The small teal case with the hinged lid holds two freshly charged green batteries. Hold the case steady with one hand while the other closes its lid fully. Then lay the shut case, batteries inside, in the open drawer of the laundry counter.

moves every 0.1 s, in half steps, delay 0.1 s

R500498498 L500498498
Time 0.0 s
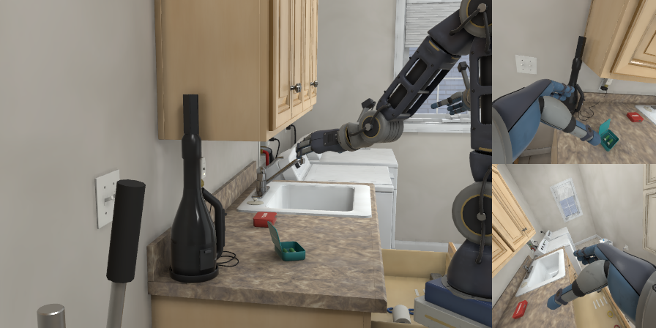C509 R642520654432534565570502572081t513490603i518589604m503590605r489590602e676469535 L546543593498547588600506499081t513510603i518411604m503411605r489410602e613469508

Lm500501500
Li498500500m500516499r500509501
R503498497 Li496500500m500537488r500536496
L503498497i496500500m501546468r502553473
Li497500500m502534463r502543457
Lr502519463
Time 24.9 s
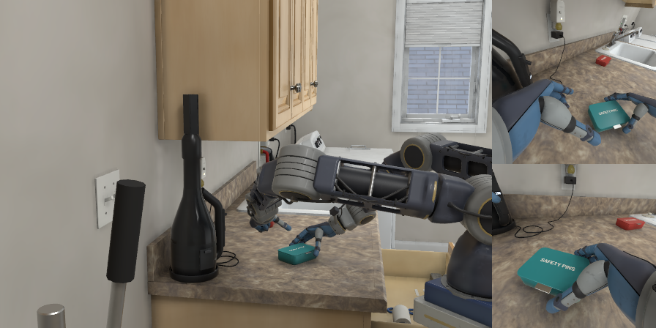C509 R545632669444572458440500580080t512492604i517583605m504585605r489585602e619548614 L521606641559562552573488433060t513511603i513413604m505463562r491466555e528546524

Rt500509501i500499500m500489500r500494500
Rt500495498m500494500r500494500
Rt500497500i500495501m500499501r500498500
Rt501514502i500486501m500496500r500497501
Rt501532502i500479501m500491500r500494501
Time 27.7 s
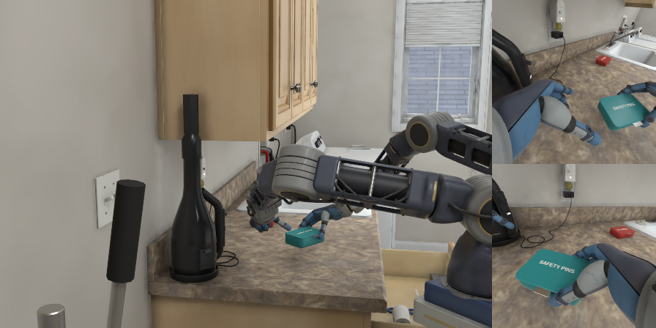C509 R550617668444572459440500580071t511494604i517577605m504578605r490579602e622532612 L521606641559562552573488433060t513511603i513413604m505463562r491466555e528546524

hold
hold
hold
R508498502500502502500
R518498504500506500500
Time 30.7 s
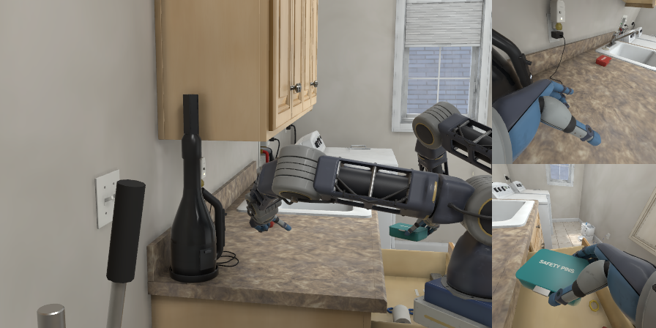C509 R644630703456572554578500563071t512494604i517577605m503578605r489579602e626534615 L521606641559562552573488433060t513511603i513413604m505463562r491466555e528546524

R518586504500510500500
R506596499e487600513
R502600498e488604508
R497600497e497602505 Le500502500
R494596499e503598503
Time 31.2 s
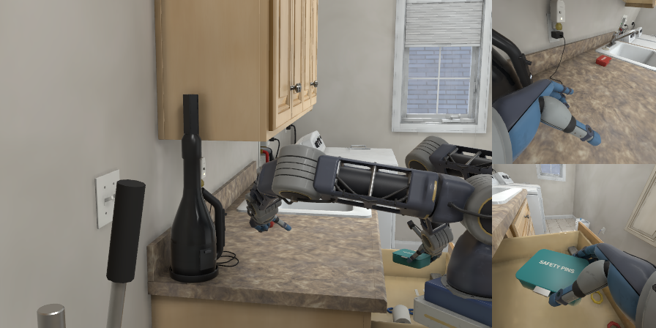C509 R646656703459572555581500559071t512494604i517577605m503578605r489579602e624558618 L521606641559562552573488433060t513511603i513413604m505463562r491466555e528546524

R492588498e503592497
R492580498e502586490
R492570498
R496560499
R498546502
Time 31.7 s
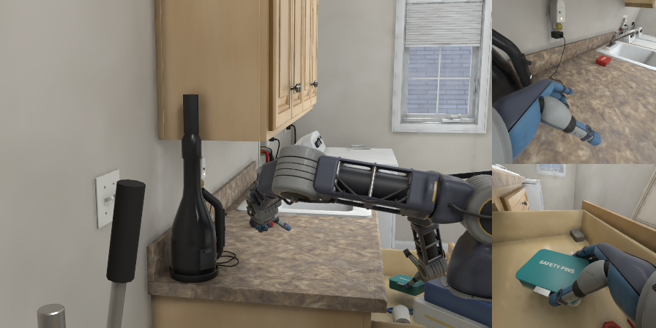C509 R644677704459572555581500559071t512494604i517577605m503578605r489579602e625580616 L521606641559562552573488433060t513511603i513413604m505463562r491466555e528546524

R498536500
R498524498
R500516498
R502508498
Rt499537501
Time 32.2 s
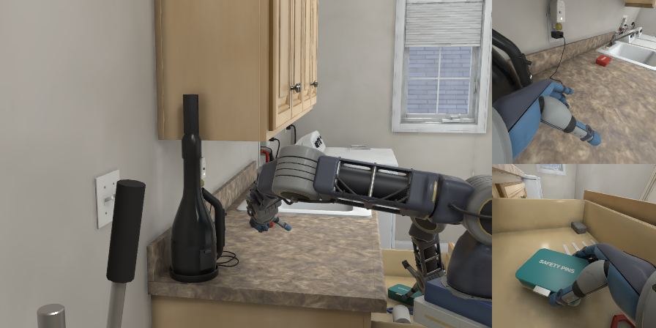C509 R643684704459572556581500559071t512494604i517576605m503578605r489579602e627587615 L521606641559562552573488433060t513511603i513413604m505463562r491466555e528546524

hold
R502502498
hold
hold
R500504498t499528502i500482499m500490499r501494501
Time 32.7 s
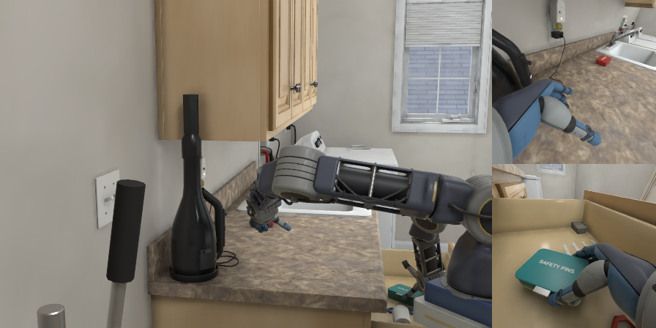C509 R643684704459572556581501559071t512493604i518576605m504577605r489579602e627587615 L521606641559562552573488433060t513511603i513413604m505463562r491466555e528546524

Rt499509502i500494500m500496500r500498500
Rt500499499i500501500m500501500r500501500
Rt500497498i500503500m500503500r500503500
Rt499496498i500505500m500505500r500505500
Rt499486492i500521493m500519495r500516496
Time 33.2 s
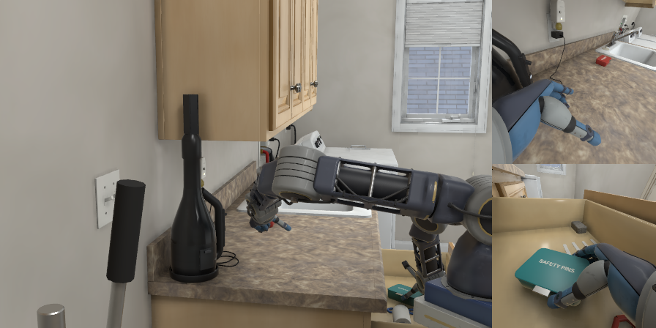C509 R643684704459572555581500559078t513489602i518580605m504581605r490581602e627588615 L521606641559562552573488433060t513511603i513413604m505463562r491466555e528546524

Rt499486493r500516495
R502498498t499494496i500512495m500512496r500514495
Rt501502501i500502499r500505498
Rt502504503
hold
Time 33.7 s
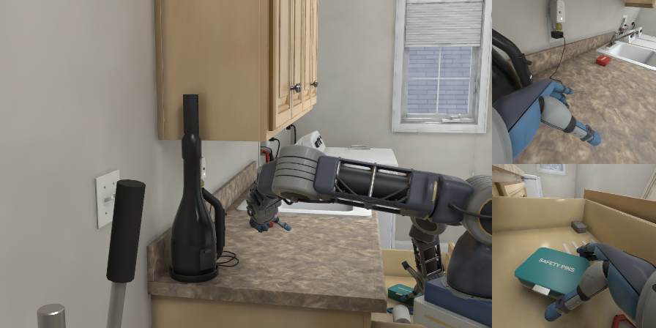C509 R643685704459572555581500559081t513481599i518597599m503598601r489599597e627588615 L521606641559562552573488433060t513511603i513413604m505463562r491466555e528546524

hold
R502496498t499500500
R503494497
R503488495
R507480489
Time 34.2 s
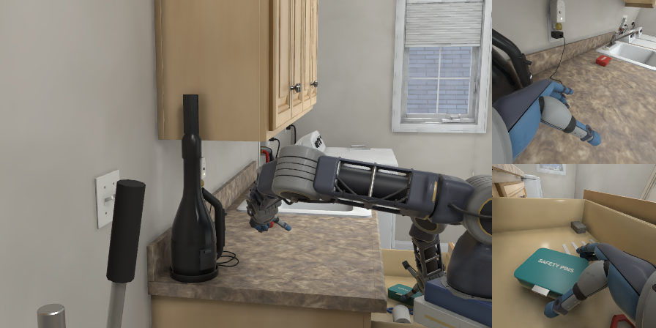C509 R644684703459572555581500559081t513481599i518597599m503598601r489599597e627586615 L521606641559562552573488433060t513511603i513413604m505463562r491466555e528546524

R509470486
R512458482
R514446485e488444508
R511432488e485436505
R506422493
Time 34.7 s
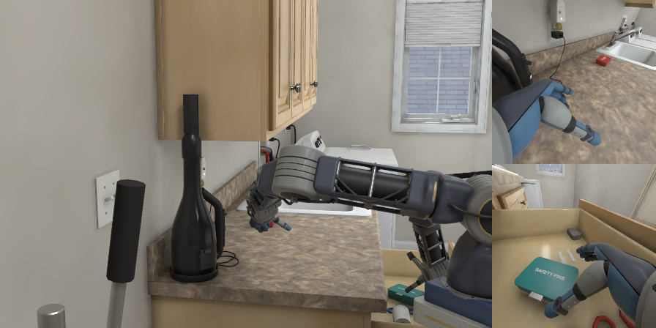C509 R647672700459572556581500559081t512481599i518597599m503598601r489599597e624573617 L521606641559562552573488433060t513511603i513413604m505463562r491466555e528546524

R503410497
R502402498
R502398498
R502398500
R502404500e501418488
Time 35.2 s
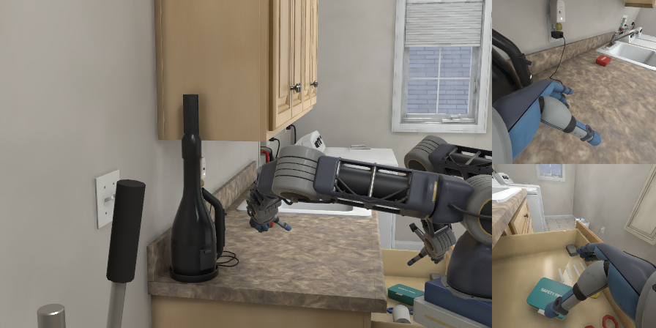C509 R647646699459572556581500559081t513481599i518597599m503598601r489599597e623548617 L521606641559562552573488433060t513511603i513413604m505463562r491466555e528546524

R502416498e501430486
R500440498e503450488
R502462500e502470492
R502482498
hold
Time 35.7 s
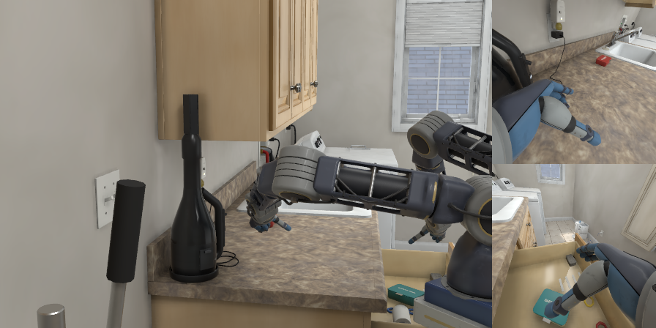C509 R647632699459572555581500559081t513481599i518597599m503598601r489599597e623535614 L521606641559562552573488433060t513511603i513413604m505463562r491466555e528546524

R500498498
hold
hold
hold
hold
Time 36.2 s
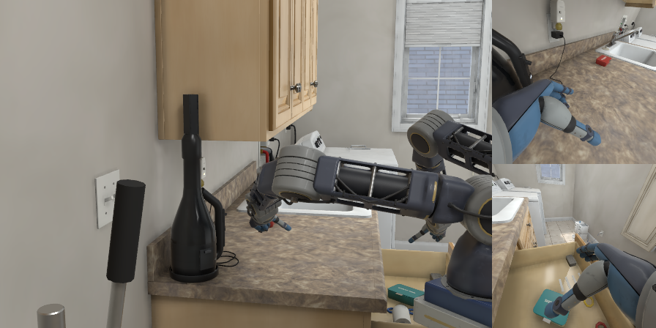C509 R647632699459572555581500559081t513481599i518597599m503598601r489599597e623535614 L521606641559562552573488433060t513511603i513413604m505463562r491466555e528546524

hold
hold
hold
hold
hold
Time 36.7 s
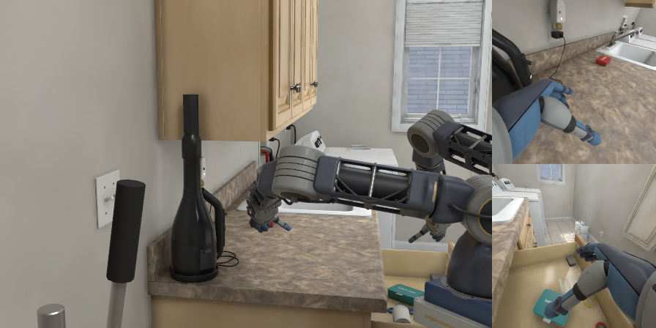C509 R647632699459572555581500559081t513481599i518597599m503598601r489599597e623535614 L521606641559562552573488433060t513511603i513413604m505463562r491466555e528546524

done
